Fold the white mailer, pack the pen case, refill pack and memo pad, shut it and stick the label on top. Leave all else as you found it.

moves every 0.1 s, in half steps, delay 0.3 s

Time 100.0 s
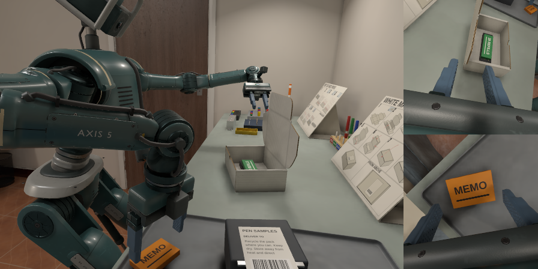C516 R478583348486598511563500578093e421510308 L560541499501557418400498497040e485522546

hold
R500500500
hold
R500500500500500500494
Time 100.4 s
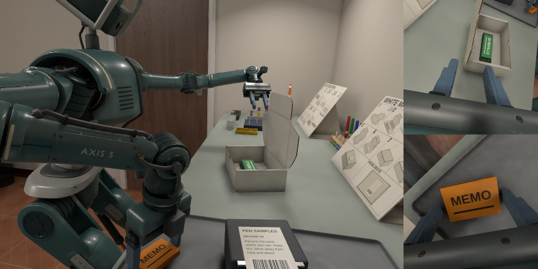C516 R477590348487599511563500578093e422511308 L560541499501557418400498497040e485522546

hold
hold
R500500500500500500494
hold
R500500500500500500494
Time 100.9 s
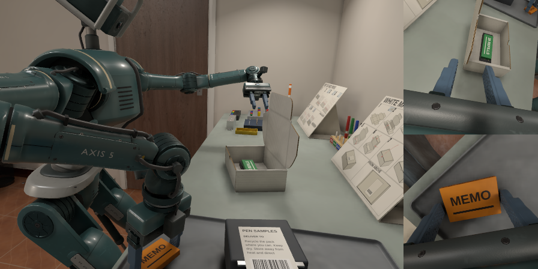C516 R477590348487599511563500578087e422511308 L560541499501557418400498497040e485522546

hold
hold
hold
R500500500500500500494
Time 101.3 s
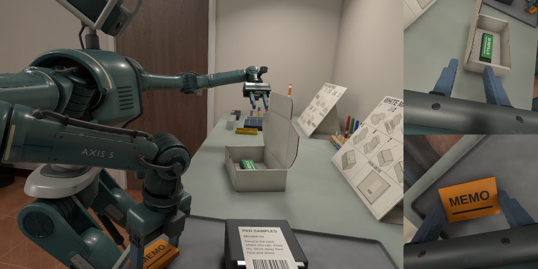C516 R477590348487599511563500578079e422511308 L560541499501557418400498497040e485522546

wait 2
R500470500
R501440502
R513416508500504500500
R524406517501508502500
R532398522501508502500
R538404527500510500500
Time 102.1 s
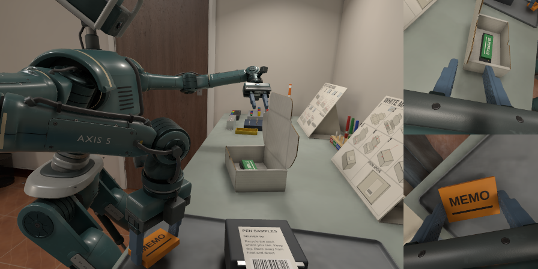C516 R478579349487599511564500577079e420510308 L560541499501557418400498497040e485522546

R560434541500518500500
R580472557500526500500
R593494565500532500500
R596500565500532500500e617532529
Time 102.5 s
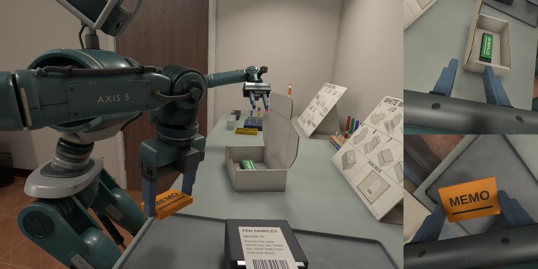C516 R487560355488599512570500571079e431514308 L560541499502557418400498497040e485522546

R597500567500532500500
R596500565501532497500
R597502567501534497500
R596502565499534498500
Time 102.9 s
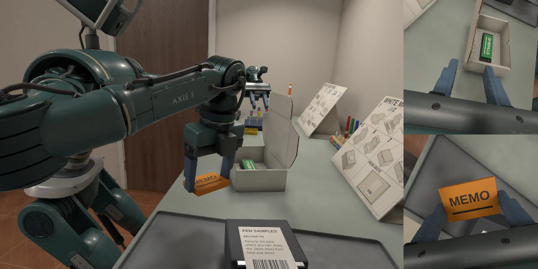C516 R507559369490598514585501553079e456521314 L560541499502557418400498497040e485522546

R596500565500532500500
R590500567501530497500
R569504579501526497500e566498564
R546506592501522497500
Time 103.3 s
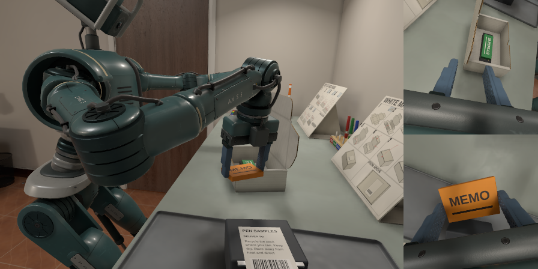C516 R527559383494598516595501531079e476525327 L560541499502557418400498497040e485522546

R527508603501516497500
R515508611500514500500
R512508613500512500500
R510508614502512499500
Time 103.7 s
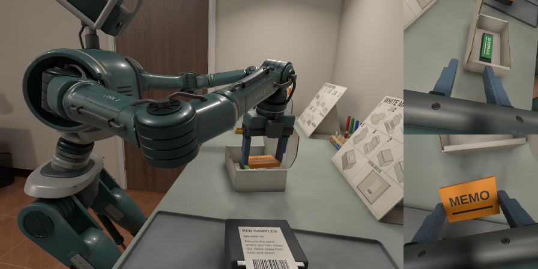C516 R538560403497598517599500515079e489525341 L560541499502557418400498497040e485522546

R509510613501512497500
R511512611499510498500e533494587
R513522607500506500500e527496588
R513530597
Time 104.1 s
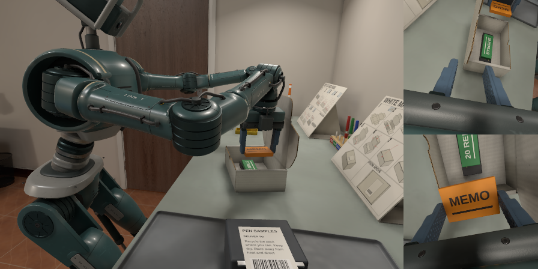C516 R540562427499598517600500506079e498527358 L560541499501557418400498497040e485522546

R507524560
R503508522
hold
hold
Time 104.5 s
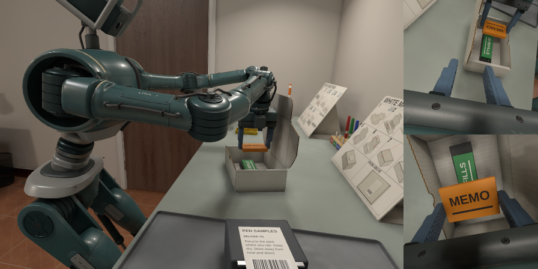C516 R542567447499599517600501503079e502527375 L560542499501557418400498497040e485522546

R500500500
hold
R501522502
R501558504500502500500
R501576504
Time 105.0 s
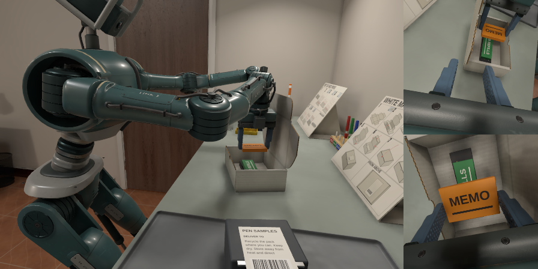C516 R542567447499598517600500503079e502527375 L560541499501557418400498497040e485522546

R499562503
R500536500
hold
hold
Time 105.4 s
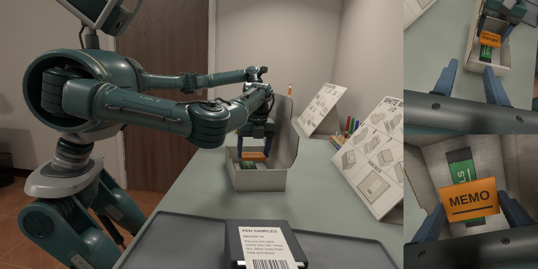C516 R543579448499598517600500502079e501533376 L560542499501557418400498497040e485522546

hold
hold
R500500500
hold
hold
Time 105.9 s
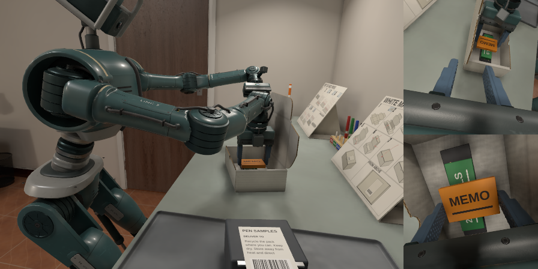C516 R543582448500598517600500502079e501534376 L560541499501557418400498497040e485522546

R500500500500500500509
hold
R500500500500500500515
hold
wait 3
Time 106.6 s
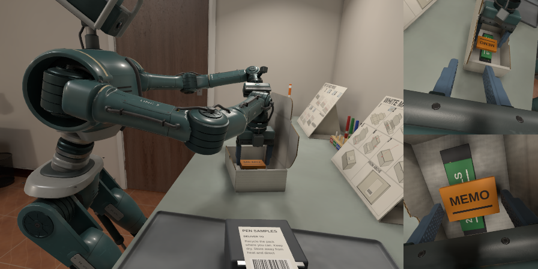C516 R543582448500598517600500502092e501534376 L560541499501557418400498497040e485522546

hold
R500474500
R500428500
R495406482502500499500e506456481
R487420449504500499500e497466446
R482442418507500500500e485484418
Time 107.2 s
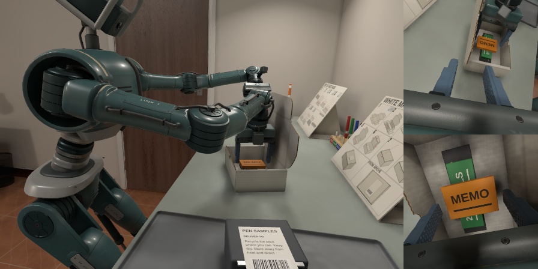C516 R543575447500598517600500502094e502531376 L560542499501557418400498497040e485522546

R481454404508500502500e473492404
R483460400514500503500e464500401
R489468396523500501500e452510397
R495472394528500502500e441514400
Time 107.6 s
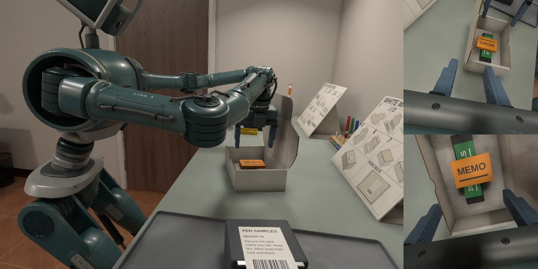C516 R539561432500598522600499502094e499526360 L560542499501557418400498497040e485522546

R498472395528500502500e440508413
R499472396528500502500e440504423
R499474396530500501500
R516474421530500501494
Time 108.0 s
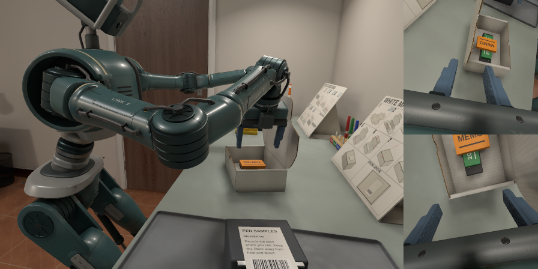C516 R538554410499592540600500502094e487528339 L560541499501557418400498497040e485521546

R547474466533500502500
R573474504536500502500
R579476513536500502494
R580474511534500501500
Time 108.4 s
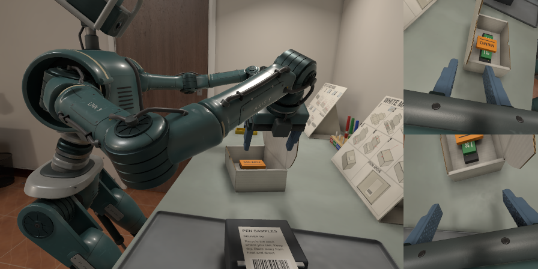C516 R542548394498580560600501502088e480529331 L560541498502557418400498497040e485522546

R581472512534500501494
R564478512524500500500
R532490507512502499494
R507498503
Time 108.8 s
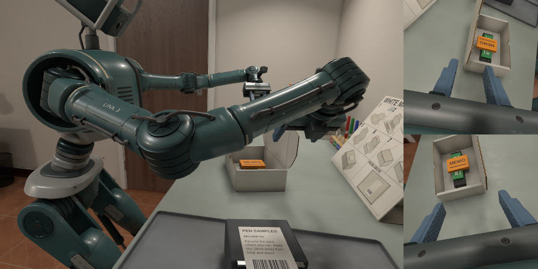C516 R560542396497562579600502503076e490529343 L560541499502557418400498497040e485522546

R500500500500500500494
hold
R501500502500500500494
hold
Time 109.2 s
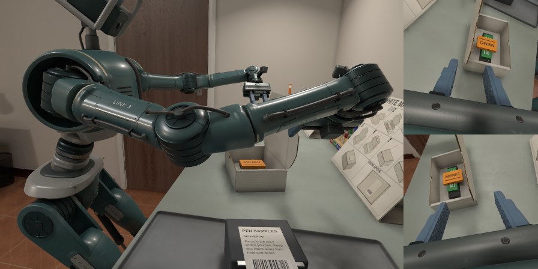C516 R563541397497557582600501502064e492528347 L560541499501557418400498497040e485522546

R500500500500500500494
hold
R500500500500500500494
hold
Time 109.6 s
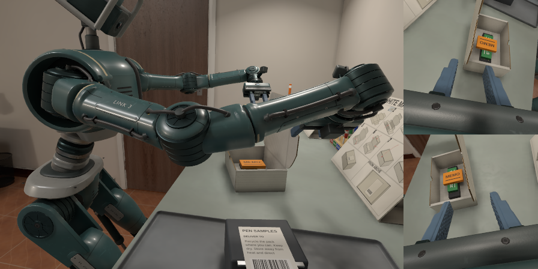C516 R564541397497557582600501502052e492528347 L560541499501557418400498497040e485522546

R500500500500500500494
hold
R498508508500500500496 L501504494
R497534538 L500524471
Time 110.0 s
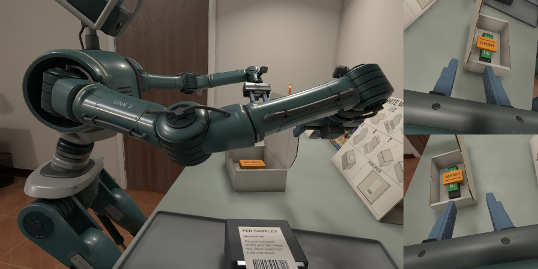C516 R564541397497557582600501502040e492528347 L560541499501557418400498497040e485522546

R496558566499500498494e495534506 L500544447501502497495
R497562577 L501546441
R497550567499500498470 L500540444500500500493
R498528540 L501536448500500500500
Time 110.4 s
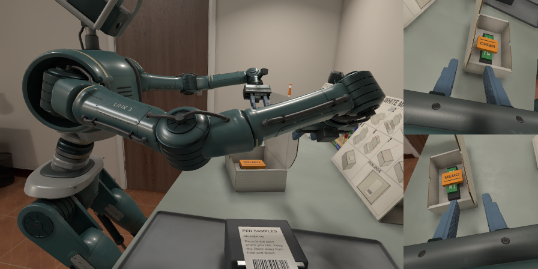C516 R563547404497557582600501502030e492532348 L560546493501557418400499498038e485525546

L501532456
L500518471
Le498498501
R500500500
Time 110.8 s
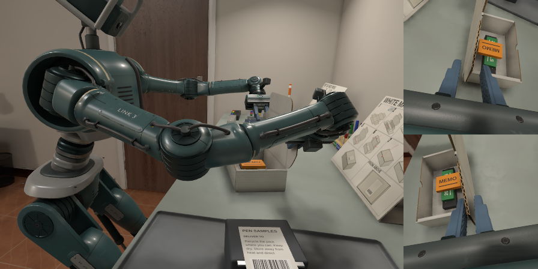C516 R563554414498558582600500502004e492536350 L560554482501557418400499498031e486529543

L499500503500500500470
hold
hold
L500500500
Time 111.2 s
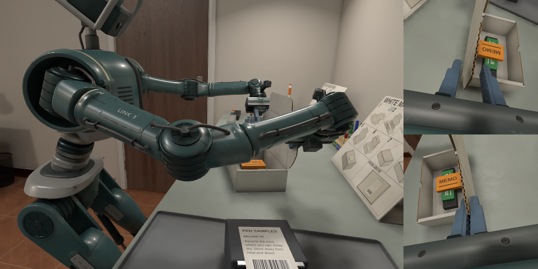C516 R563554414498558582600500502002e492536350 L560555481501557418400499498030e487529543

hold
hold
hold
hold
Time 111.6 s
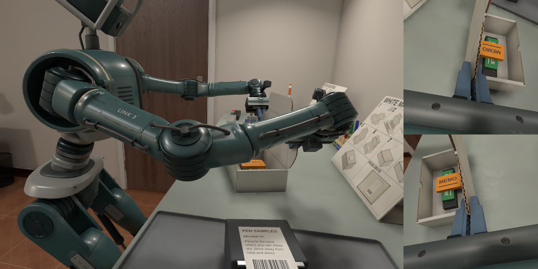C516 R563554414498558582600500503002e492536350 L560555481501557418400500498003e486529543

R497502499500516500500 L496500498500484500500
R493502500500532500500 L492500498500468500500
R488502501502540499500 L488500496500460500500
R489502502500540500500 L489500498500462500500
R489502502500540500500 L489500498500462500500e462484543
